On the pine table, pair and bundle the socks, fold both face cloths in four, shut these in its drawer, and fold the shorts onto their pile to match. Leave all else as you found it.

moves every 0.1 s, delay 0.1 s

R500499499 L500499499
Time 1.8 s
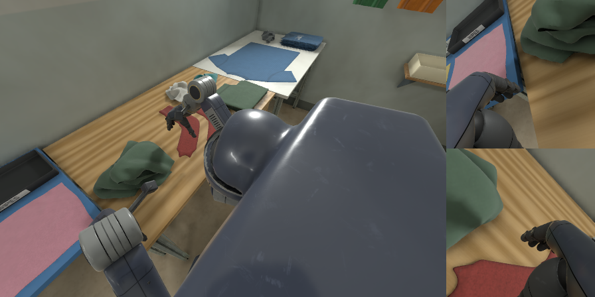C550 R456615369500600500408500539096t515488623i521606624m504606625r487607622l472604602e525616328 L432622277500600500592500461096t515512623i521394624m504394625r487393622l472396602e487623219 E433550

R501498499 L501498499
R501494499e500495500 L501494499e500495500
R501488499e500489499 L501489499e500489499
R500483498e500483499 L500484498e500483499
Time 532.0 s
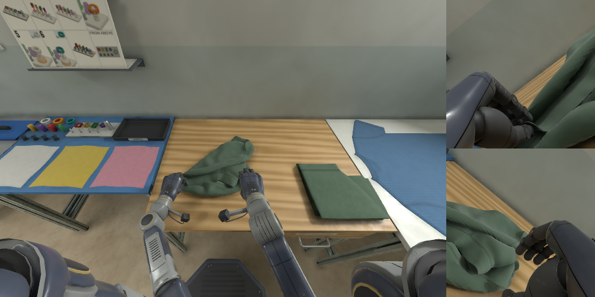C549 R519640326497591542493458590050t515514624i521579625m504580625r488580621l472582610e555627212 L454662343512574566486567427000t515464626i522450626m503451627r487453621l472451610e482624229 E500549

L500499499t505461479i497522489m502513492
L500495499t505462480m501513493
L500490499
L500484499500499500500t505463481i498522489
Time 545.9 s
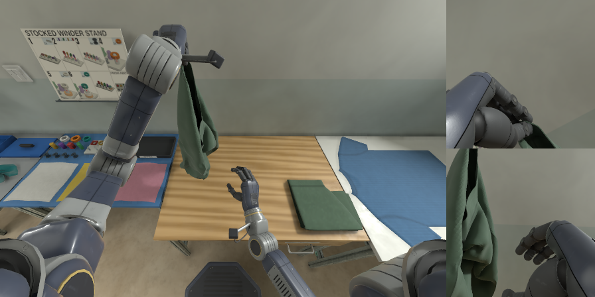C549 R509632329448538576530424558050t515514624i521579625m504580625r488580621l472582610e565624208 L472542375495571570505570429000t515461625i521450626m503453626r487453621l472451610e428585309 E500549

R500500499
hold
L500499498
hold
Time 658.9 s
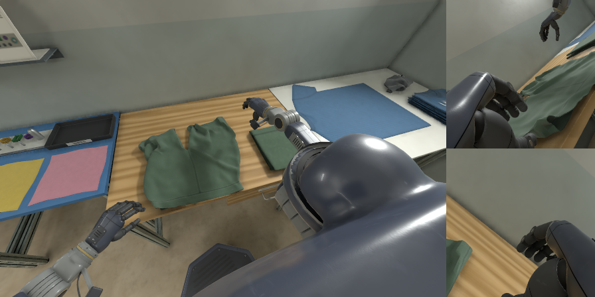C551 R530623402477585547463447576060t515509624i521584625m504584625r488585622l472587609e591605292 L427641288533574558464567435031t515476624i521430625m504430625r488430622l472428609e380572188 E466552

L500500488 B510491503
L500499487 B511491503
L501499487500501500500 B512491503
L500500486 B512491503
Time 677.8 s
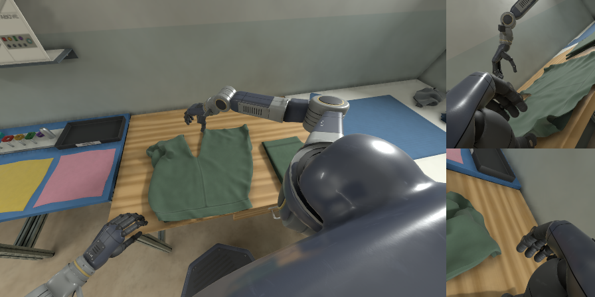C552 R468625383485598509415483550060t515509624i521584625m504584625r488585621l472587609e570571336 L433641279538574555458567438031t515476624i521430625m504430625r488430622l472428609e380568186 E466552

L513500510501504500500 B503504521
L515500510500505500500 B503504522
L515499510500505500500 B503505522
L514499509500504500500 B502505520
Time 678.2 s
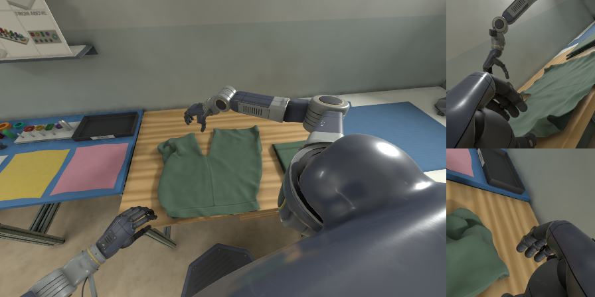C552 R468625383485598509415483550060t515509624i521584625m504584625r488585621l472587609e569571337 L441641285543574552453567442031t515476624i521430625m504430625r488430622l472428609e378571194 E466552

L513499507500503500500 B502504518
L512499506500503500500 B502503517
L511499505500503500500 B502503515
L509500505500502500500 B502503512
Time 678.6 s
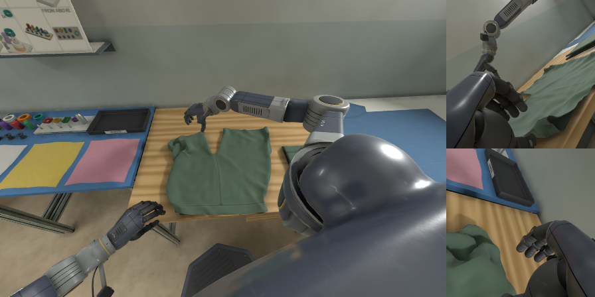C552 R468625383485598509415483550060t515509624i521584625m504584625r488585621l472587609e571571337 L446641288545574550451567444031t515476624i521430625m504430625r488430622l472428609e378573199 E466552

L506500503500502500500 B501502508
L503500501 B501501505
L503499500
hold
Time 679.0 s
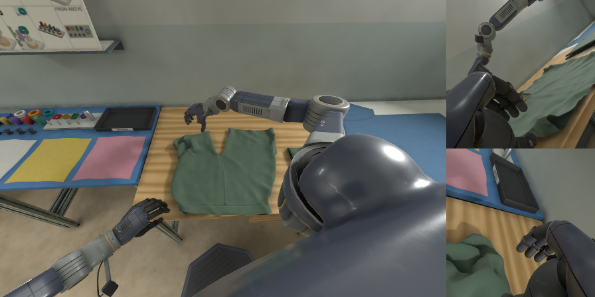C552 R468625383485598509415483550060t515509624i521584625m504584625r488585621l472587609e571571337 L448642290546574548449567446031t515476624i521430625m504430625r488430622l472428609e378574202 E466552

hold
hold
hold
R494499498501498499500t500505500i500496500m500497500r500497500l500495500 L501499501499501501500t500504500i500496500m500496500r500496500l500496500
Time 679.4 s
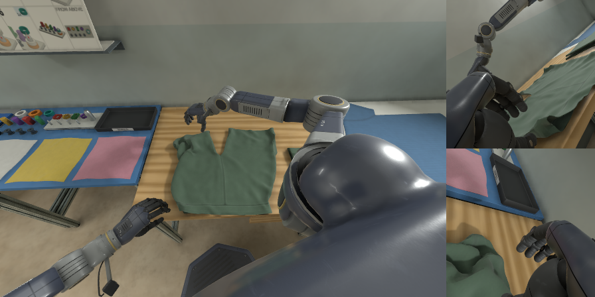C552 R468625383485598509415483550060t515509624i521584625m504584625r488585621l472587609e570571336 L448641290546574548449567446031t515476624i521430625m504430625r488430622l472428609e378574202 E466552

R487500498501496497500t500506500i500495500m500495500r500495500l500494500 L502499503499503502500t500510500i500490500m500490500r500490500l500492500
R479502498502493494500t500506500i500495500r500495500l500494500 L503500505498506503500m500491500
R473504497503490492500t500504500i500495500m500495500r500495500l500496500 L504501507497508504500l500494500
R471506497503488491500t500503500i500498500m500499500 L506501509496508505500
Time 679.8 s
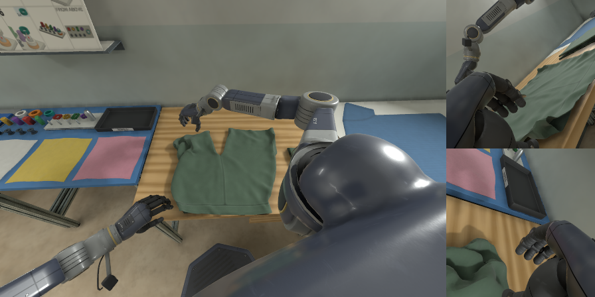C552 R461626382491599510410487542049t515515624i521579625m504580625r488580621l472580609e564570339 L450642292547577543443564448049t515485624i521421625m504421625r488421622l472421609e376571207 E466552

R472508497503488491500t501514498i500493499m500497499 L508501509496509506500
R475510497503488491500t500503500i500498500m500499500e464497508 L509502508496509506500
R477511497503488491500t500511498i500493499m500495499e464496506 L510503508497509505500
R479513497504488491500t499493501i500503501m500499501 L511504507497508505500
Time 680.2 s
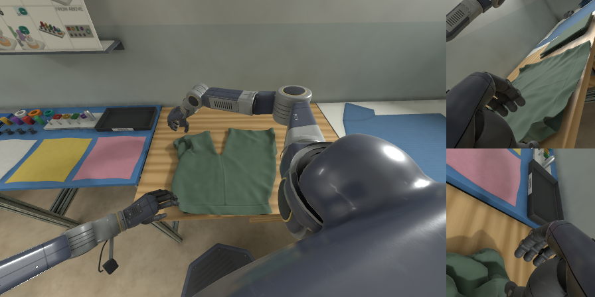C552 R450630382503599514403500524037t516523624i521574625m504577625r488577621l472579609e549568344 L453643295545584532431555452051t515486624i521420625m504421625r488420622l472418609e377564222 E466552

R481515498504489491500 L512505507497506504500
R485519499504491491500 L513507506498503502500
R488522499505492492500i500501500 L514510505500501501500
R491518499505494494500 L511509504
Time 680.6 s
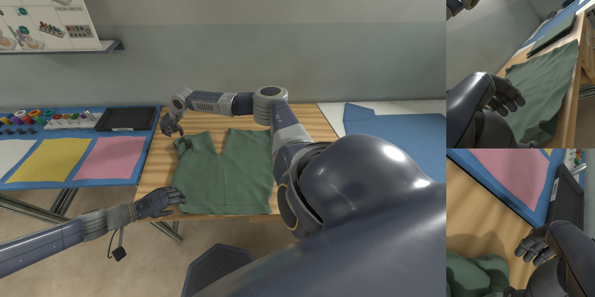C552 R442638381514597521401513509043t515518624i521576626m504576625r488577621l472579609e534569344 L458646298543587525425550456051t515486624i521420625m504421625r488420622l472418609e379561234 E466552

R495512499503497497500 L508506502
R498506499501499499500 L504503500
hold
R501499499
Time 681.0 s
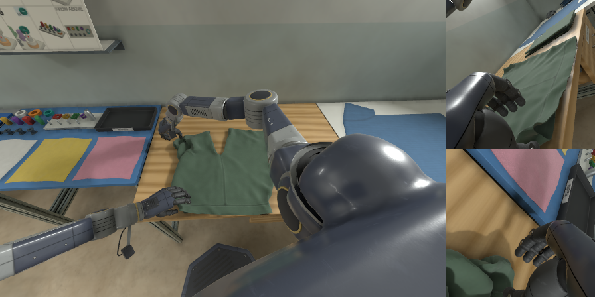C552 R440643382518595525402517505044t515517624i521576626m504576626r488577621l472579609e527572344 L461649299543587525425550456051t515486624i521420625m504421625r488420622l472418609e380565236 E466552

hold
hold
R500501499 L501501499
R500503500 L501503499
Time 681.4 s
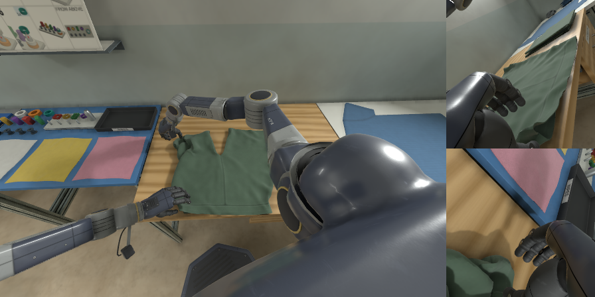C552 R440643382518595525402517505044t515517624i521576626m504576626r488577621l472579609e528572344 L461649299543587525425550456051t515486624i521420625m504421625r488420622l472418609e380565236 E466552

R501506500 L501505500
R501509500 L501506500
R501510500 L502507500
R501511500e496504498 L503506501
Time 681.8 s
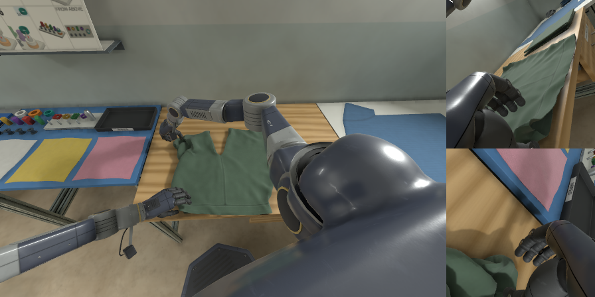C552 R440647382518595525402517505044t515517624i521576626m504576626r488577621l472579609e527574343 L461651300543587525425550456051t515486624i521420625m504421625r488420622l472418609e381567236 E466552

R502510500 L504505501
R502510499 L504504501
R502510499 L506503502
R502509499 L507502503
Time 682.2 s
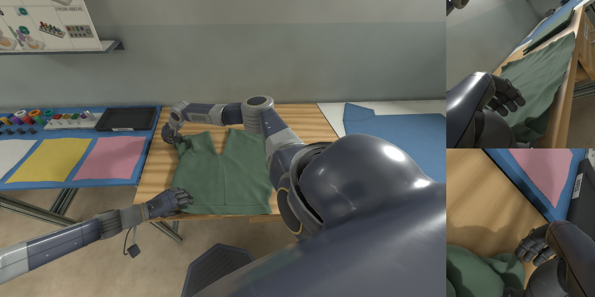C552 R441653383518595525402517505044t515517624i521576626m504576626r488577621l472579609e526576342 L463653301543587525425550456050t515485624i521420625m504421625r488420622l472418609e382570238 E466552

R501507500 L507502503
R501505499 L506502502t499501500
L504502501
Lt499502500
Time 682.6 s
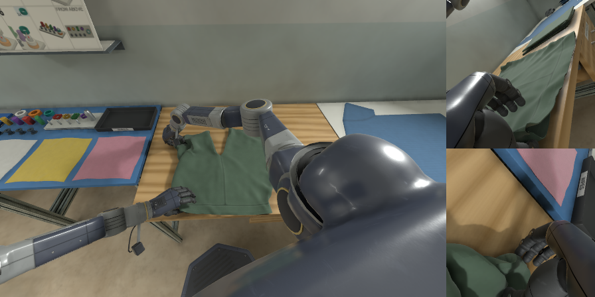C552 R441655383518595525402517505044t515517624i521576626m504576626r488577621l472579609e526578342 L465654302543587525425550456049t515484624i521420625m504421625r488420622l472418609e383571239 E466552

Lt500503501
R501499500
Lt500503501
hold
Rt500505500i500494500m500495500r500495500l500494500 Lt500497500i500505500m500505500r500505500l500506500
Lt500496500
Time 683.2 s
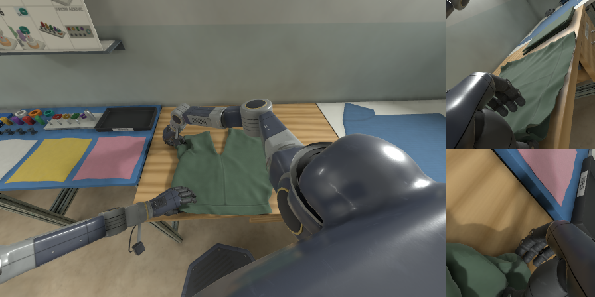C552 R441655383518595525402517505044t515517624i521576626m504576626r488577621l472579609e526578342 L465653302543587525425550456049t515484625i521420625m504421625r488421622l472418609e383571240 E466552

Rt500505500i500494500m500495500r500495500l500494500 Lt500496500m500505500r500505500l500505500
Rt500505500i500494500m500494500r500495500l500494500 Lt500496500i500504500m500505500r500505500l500505500
Ri500494500r500495500l500495500 Lt500496500i500504500m500505500r500505500l500505500
Rt500504500i500494500m500494500r500495500l500495500 Li500504500m500505500r500505500l500505500
